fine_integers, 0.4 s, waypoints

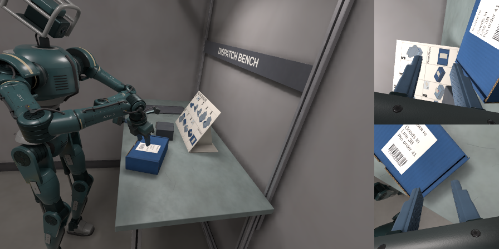R 535 -133 184, 9 36 -93, 87 -49 -10, 40. L 444 55 187, 98 -1 -22, -22 1 -98, 40. Base. Camera 743 -903 648, -3 91 -41, 99 10 14
53539,-13347,18419,-24717,-14156,-3793,4000,44402,5509,18739,-13556,13783,-10941,4000,0,0,0

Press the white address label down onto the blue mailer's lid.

53699,-13615,18583,-24748,-14152,-3785,4000,44434,5674,18956,-13556,13748,-10943,4000,0,-2,0
